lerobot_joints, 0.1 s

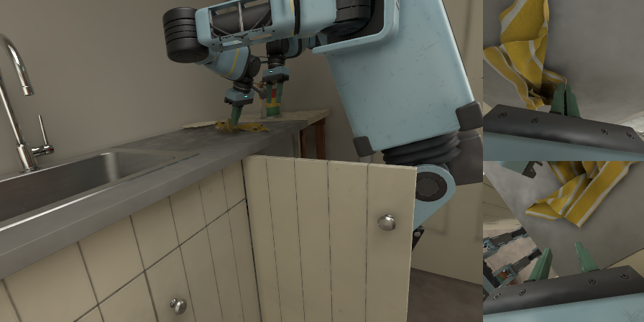R joints 122 40 -102 124 94 -68 14, 392 -99 1016, 7 22 -97, 94 -35 -1, 46. L joints 108 28 -100 116 60 -80 -91, 472 74 959, 42 -3 -91, 7 100 0, 2. Torso joints 468. Base. Camera -97 839 1064, 57 -78 -26, -82 -56 -12
{"right_j1.pos": 121.6, "right_j2.pos": 39.7, "right_j3.pos": -102.4, "right_j4.pos": 124.1, "right_j5.pos": 93.7, "right_j6.pos": -68.2, "right_j7.pos": 14.2, "right_grip.pos": 42, "left_j1.pos": 107.7, "left_j2.pos": 28.1, "left_j3.pos": -99.7, "left_j4.pos": 116.3, "left_j5.pos": 59.8, "left_j6.pos": -79.9, "left_j7.pos": -91.2, "left_grip.pos": 2, "t1.pos": 467.5, "forward.pos": 0.0, "left.pos": 0.0, "turn_left.pos": 0.0}

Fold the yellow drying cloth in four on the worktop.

{"right_j1.pos": 121.9, "right_j2.pos": 38.4, "right_j3.pos": -102.8, "right_j4.pos": 125.5, "right_j5.pos": 90.8, "right_j6.pos": -68.4, "right_j7.pos": 24.9, "right_grip.pos": 42, "left_j1.pos": 108.1, "left_j2.pos": 28.1, "left_j3.pos": -98.2, "left_j4.pos": 115.3, "left_j5.pos": 63.1, "left_j6.pos": -81.3, "left_j7.pos": -90.1, "left_grip.pos": 3, "t1.pos": 467.5, "forward.pos": -0.1, "left.pos": 0.0, "turn_left.pos": 0.0}
